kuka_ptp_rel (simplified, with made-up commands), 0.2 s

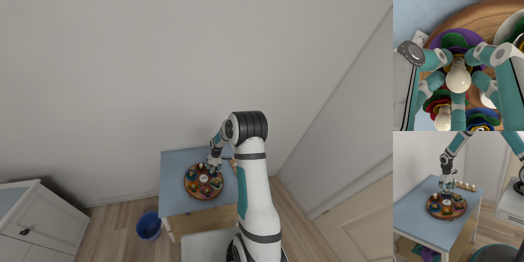R joints 2 39 108 0 34 -115, 568 -17 67, 0 0 -100, -40 92 0, 33, tips 0 -25 146, 23 -7 146, 14 20 147, -15 20 146, -24 -7 146. Torso joints 676. Base. Camera 28 176 873, 77 -10 -63, -13 -99 0

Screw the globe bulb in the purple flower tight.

PTP_REL {A1 -0.09, A2 -0.51, A3 0.10, A4 0.00, A5 0.40, A6 0.09}
GRIP(34.2)
